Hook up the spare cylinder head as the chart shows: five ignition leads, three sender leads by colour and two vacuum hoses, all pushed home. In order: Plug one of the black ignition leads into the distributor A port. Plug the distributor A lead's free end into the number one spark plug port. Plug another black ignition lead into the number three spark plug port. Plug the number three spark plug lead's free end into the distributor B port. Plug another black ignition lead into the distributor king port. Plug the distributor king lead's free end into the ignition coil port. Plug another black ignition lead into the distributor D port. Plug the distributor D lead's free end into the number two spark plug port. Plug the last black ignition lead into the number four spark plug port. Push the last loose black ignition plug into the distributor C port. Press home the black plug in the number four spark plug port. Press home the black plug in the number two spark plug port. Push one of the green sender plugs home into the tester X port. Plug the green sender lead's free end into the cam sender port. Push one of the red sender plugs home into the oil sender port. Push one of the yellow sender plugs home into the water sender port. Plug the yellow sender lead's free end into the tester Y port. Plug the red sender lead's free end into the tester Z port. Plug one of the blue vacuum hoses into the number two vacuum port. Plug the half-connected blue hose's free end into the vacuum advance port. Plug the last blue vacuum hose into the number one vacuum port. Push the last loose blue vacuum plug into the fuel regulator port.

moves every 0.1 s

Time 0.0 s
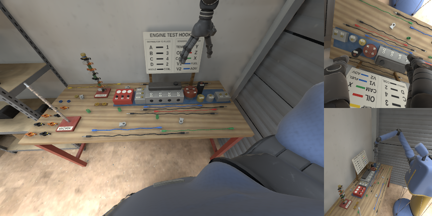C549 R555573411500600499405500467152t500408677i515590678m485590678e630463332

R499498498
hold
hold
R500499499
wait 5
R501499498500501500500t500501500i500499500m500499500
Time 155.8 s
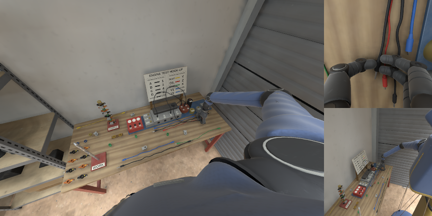C549 R610755422500600500475500597006t500485658i515514659m485514659e648599347

R500499498500500500500
hold
hold
hold
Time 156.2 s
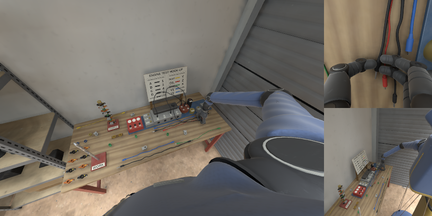C549 R610755422500600500475500597006t500485658i515514659m485514659e648599347

hold
R499499498
hold
R500497498
R501492498
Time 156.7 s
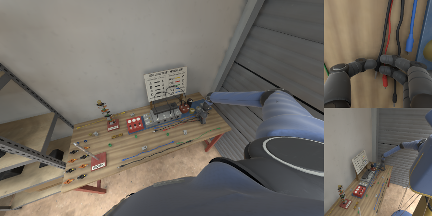C549 R610755422500600500475500597006t500485658i515514659m485514659e649598347

R501482499
R499467499500501501500i500498499m500497499
R496454500501505503500t500503498m500496499e516478493
R490447501502511507500i500497499e521476488
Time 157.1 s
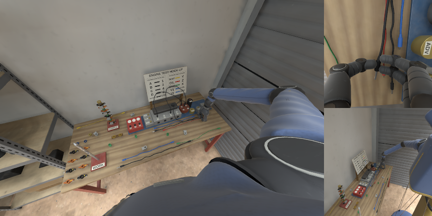C549 R609741422498600502480498598005t500485658i515513659m485513660e654592344

R484446503503517512500t500504498e524476483
R480447504503521515500t500505497i500497499m500495498
R479447504504522516500i500496499
R479448503504523517500t500506497m500494498
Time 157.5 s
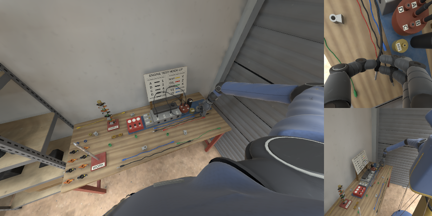C549 R601719424480597511511491599005t500485658i515513660m485513660e665581335

R479448504504523517500t500507497i500495498
R478447504504523518500
R477447504505523518500t500508496i500494497m500492497
R478447507506522518500t500509495m500492496
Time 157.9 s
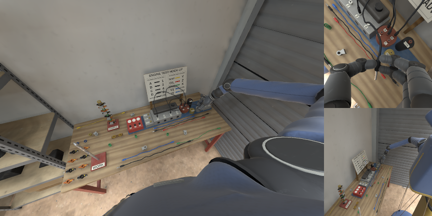C549 R591697427464590526545492589005t500485659i515512660m485513661e675572323

R478448511506520519500
R479448518508517521500t500510494i500493496m500491495
R481451525510513522500
R483454532512508522500
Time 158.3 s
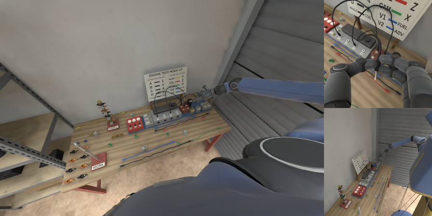C549 R584679435451576543564497577004t500485659i515512660m485513660e680566315

R486459538514503521500t500511493i500492496m500490495
R488462543516500521500
R489465546517498521500t500512492i500491495m500489494e492515512
R490466547518497521500e487522519
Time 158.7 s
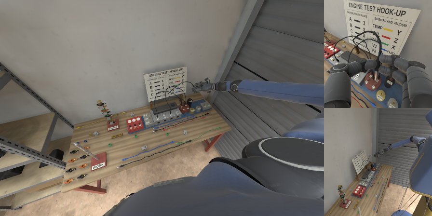C549 R577661456431545557565502576004t500485659i515512660m485513660e679568316

R492470548518497520500
R494480544517498518500t500514492i500490495m500488494
R501500532515502515500
R511530512511507510500t500514491i500490494m500487493
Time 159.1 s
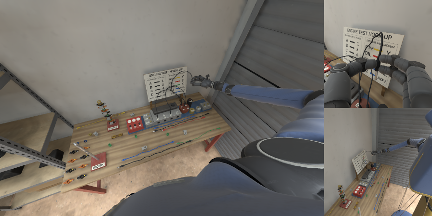C549 R577656472424517563564500577004t500486659i515512660m485513661e672581324

R518553496507511507500
R522560490506513506500t500515489i500489493m500486492e484546501
R523561490506514505500e481550501
R521562492506513505500e477556499
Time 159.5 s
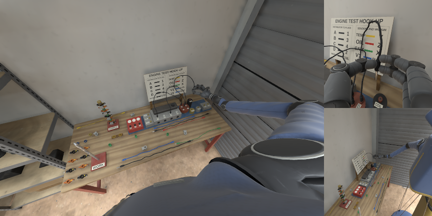C549 R586681470435506575576500566004t500486659i515512660m485513661e667597325

R516562495505512504500e472564497
R508556501505509502500e468567493
R500546509504507500500e465565492
R491534516503504498500e465555496
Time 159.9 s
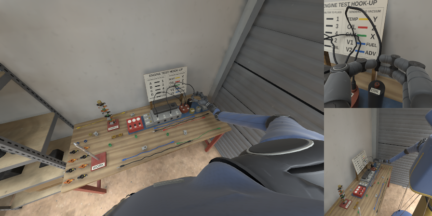C549 R589701471442501581581498558004t500486659i515512660m485513661e656621322

R487521518502503498500e469541501
R489513514501502498500e476528503
R494507507e485517502
R498501502500501499500e492508502
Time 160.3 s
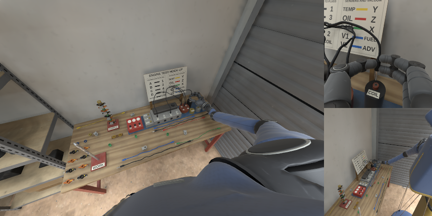C549 R585708478443500582582495557004t500486659i515512660m485513661e648632322

hold
hold
hold
hold
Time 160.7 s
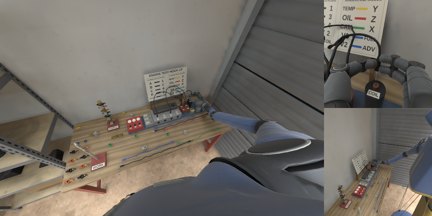C549 R585708478444500583583495556004t500486659i515512660m485513661e647632322

hold
hold
hold
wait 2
R500501499502500501500
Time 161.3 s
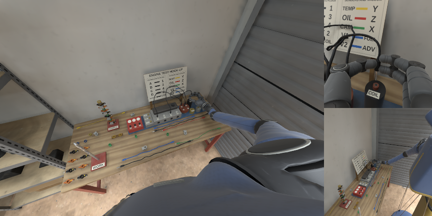C549 R585708478444500583583495556004t500486659i515512660m485513661e647632322

R501503498504500502500
R500506498506500503500e474532496
R501507498508500504500
R501508497507500504500
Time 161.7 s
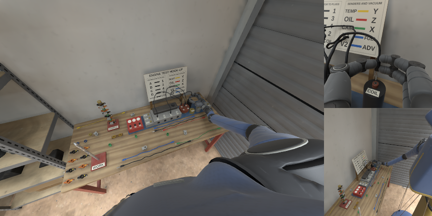C549 R586711477443490582582494556004t500486659i515512660m485513661e640642321

R501506497506500503500
R500503498e479519498
R500501499e486513497
R499500500e489510499
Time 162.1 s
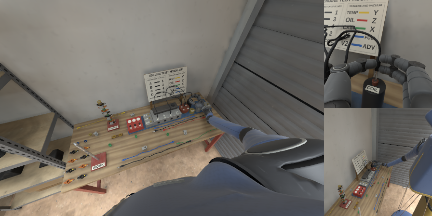C549 R586713477443486581582493556004t500486659i515512660m485513661e633649319

R498503501500501500500
R498506500
R499506499
R500503498
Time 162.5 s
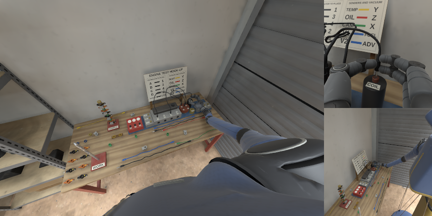C549 R586716478444486582583493556004t500486659i515512660m485513661e630651320

hold
hold
Rt500516489i500488494
R499499499
R499502499e490508500
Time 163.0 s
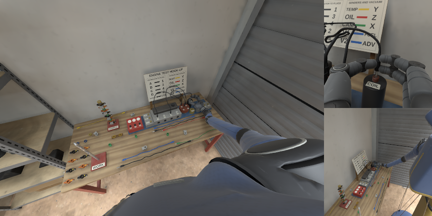C549 R586716478444486582583493555004t500486659i515512660m485513661e630651320

R499505499e486510500
R500509498e483511502
R500511498e482510504
R500511498e484509504
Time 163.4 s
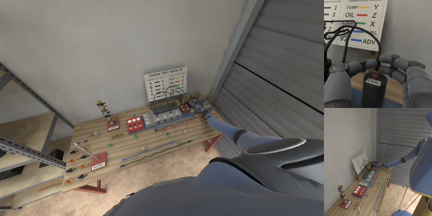C549 R586719478444485582583493556004t500486659i515512660m485513661e626654320

R500511498
R500509498
R500507497
R500505497
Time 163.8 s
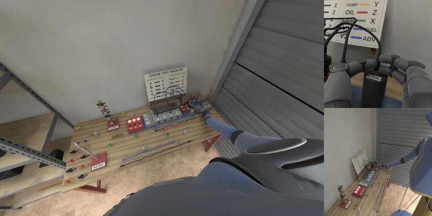C549 R587721479444485582583493555004t500486659i515512660m485513661e624656320

hold
R500503498
R500500498
hold
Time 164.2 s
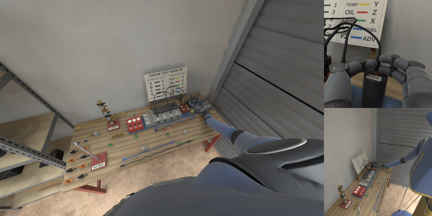C549 R587721479444486582583493555004t500486659i515512660m485513661e624656321

hold
Rt500512492i500491495m500489494
Rt500504497i500497498m500496498
Rt500499500i500501500m500501500
Rt500498500i500502500m500502500
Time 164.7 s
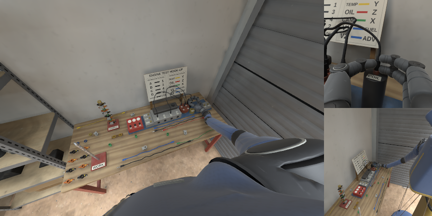C549 R587721478444486582583493555005t500485660i515512660m485513661e624655320

R500499498t500496500i500504500m500504500
Rt500495500i500505500m500505500
Rt500492499i500509500m500509499
Rt500495499i500507500m500506499
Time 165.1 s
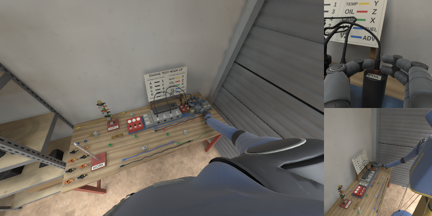C549 R586722478444486582583493555015t500480659i515517660m485518661e624655319

R499497498
hold
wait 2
R500497498
R502496494
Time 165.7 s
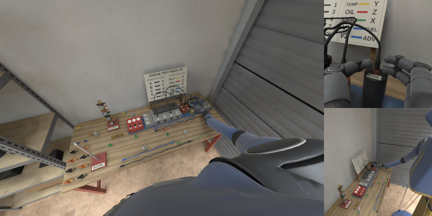C549 R587721477444486582583493555023t500477658i515522660m485522660e625655319

R506494489
R512488480
R517483473499499500500
R518480470493495499500
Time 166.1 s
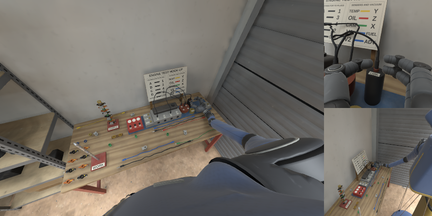C549 R591718470444487582583494556023t500477658i515522660m485522660e636652311

R513482470487490497500e554462481
R504491464483485491500e555453484
R493503453481481485500e551448488
R488508445481479481500e544446493
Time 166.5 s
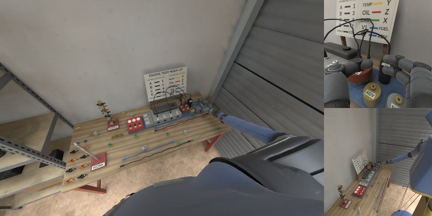C549 R592716452429516568569499572023t500477659i515522660m485522660e659633303

R486509441482479479500e537444503
R486509438484478477500
R486510436485478476500
R486509435486478476500
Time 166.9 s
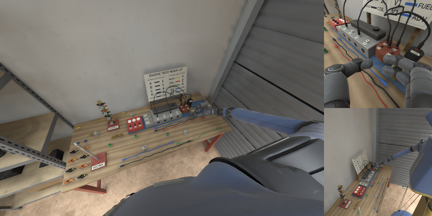C549 R586722426424552540545498589023t500477659i515522660m485522660e673609304

R485509434488478475500
R485509435490479474500
R484509435492479473500
R483510435493479473500
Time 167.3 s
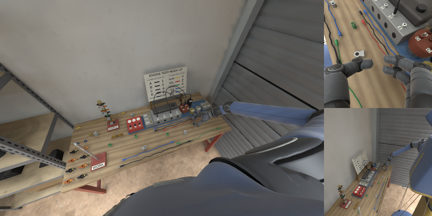C549 R580727398441580513518498598023t500477659i515522660m485522660e677594310

R483510436495479473500
R482512436497479473500
R482513439499479472500e484520517
R483515443501479472500
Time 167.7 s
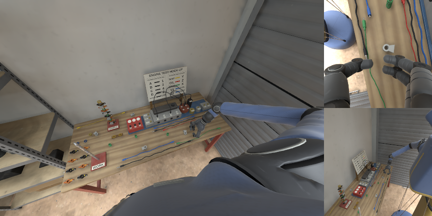C549 R574733372474597499488498599023t500477659i515522660m485522660e674596314

R484515453503480474500
R489513471503485479500
R494509489502490486500
R497504498501495493500
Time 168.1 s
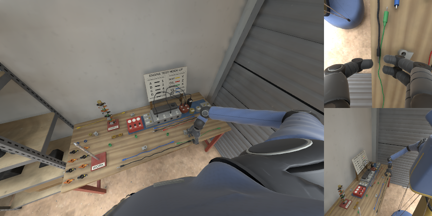C549 R572739361499600500469499595023t500477659i515522660m485522660e666609320

hold
hold
R499499500500500499500
hold
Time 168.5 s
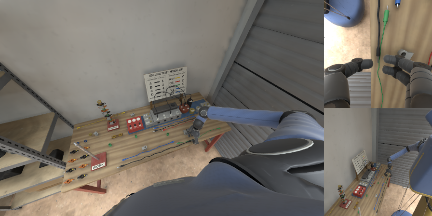C549 R572739362500600500469500595023t500477659i515522660m485522660e664610321

R499501499
R496509497500499500500
R493518496500498500500
R490527496500498500500
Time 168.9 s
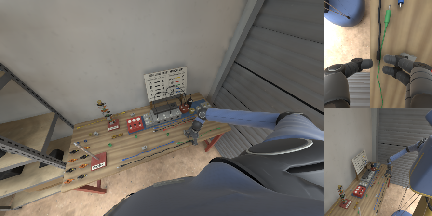C549 R571743361500600500467500594023t500477659i515522660m485522660e662613321

R490530497500498500500
R493526497500498500500
R497518498
R500511499
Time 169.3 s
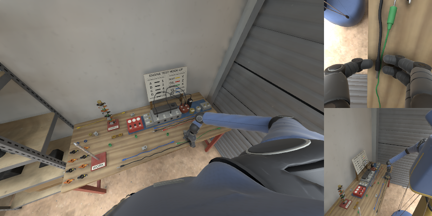C549 R568754360500600499465501594023t500477659i515522660m485522660e658620321

R499506499
R499502499
hold
Rm500500501
Ri500500501
Rt500505501i500496501m500496501
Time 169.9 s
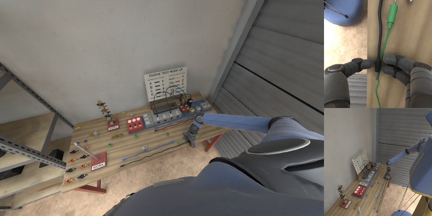C549 R568756361500600500465500594022t500477658i515522660m485522660e658621320

hold
Ri500495500m500495500
Rt500503500i500495500m500495500
Rt500503500i500495500m500495500
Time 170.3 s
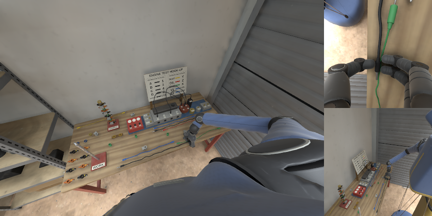C549 R568756361500600500465500594012t500482658i515517660m485517660e658621320

Ri500495500m500495500
Rt500498500i500495500m500495500
Ri500495500m500495500
Ri500495500m500495500
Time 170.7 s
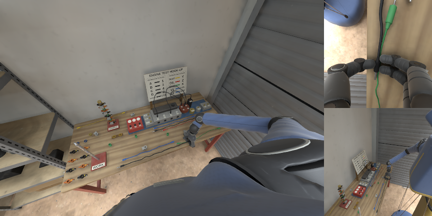C549 R568756361500600500465500594009t500481658i515513660m485513660e658621320

R500500498i500495500m500495500
Ri500495500m500495500
Ri500495500m500495500
Ri500495500m500494500
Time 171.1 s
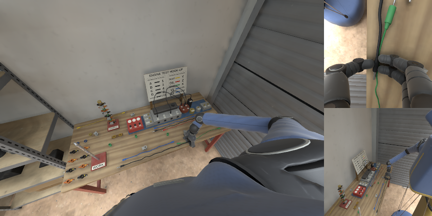C549 R568755361500600500465500594008t500479658i515509661m485511661e658621320

R500501497500500499500t500501500i500494499
R500501497t500503500i500499499m500499499
Rt500509496i500494496m500494496
Rt500516492i500490493m500489493
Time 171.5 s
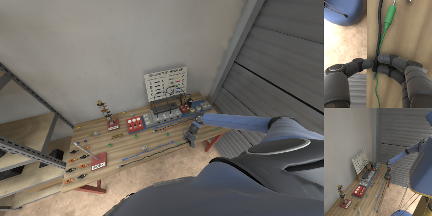C549 R568755361500600500465500594008t500479659i515508661m485510661e658621321

Rt500519490i500486491m500485491
R500499498t500517491i500486492
R500494498
R499487498
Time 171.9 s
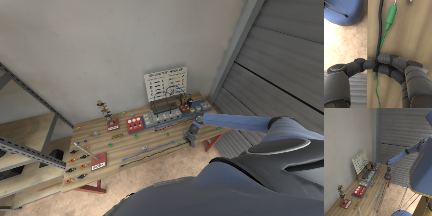C549 R568755360501600500465500594004t500482658i515509661m485510661e658621320

R499471499500500501500
R498461499
R500470499
R499489498499500500500
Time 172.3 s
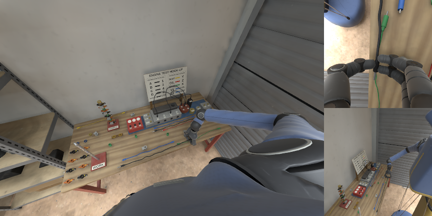C549 R568743360500600501465499594004t500482658i515508661m485510661e661615321

hold
hold
hold
hold
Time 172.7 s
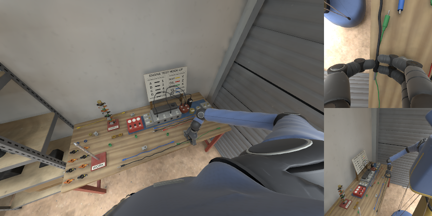C549 R568743360499600500465500594004t500482658i515508661m485510661e661615321

R499498499
Re500497502
R499499499
hold
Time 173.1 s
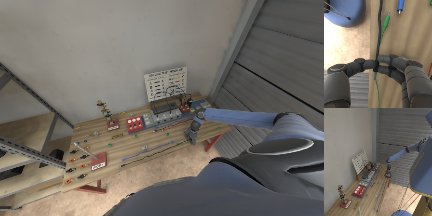C549 R568743360500600500465500594004t500482658i515508661m485510661e661615322

hold
hold
R496474500498500506500
R493450500496500512500
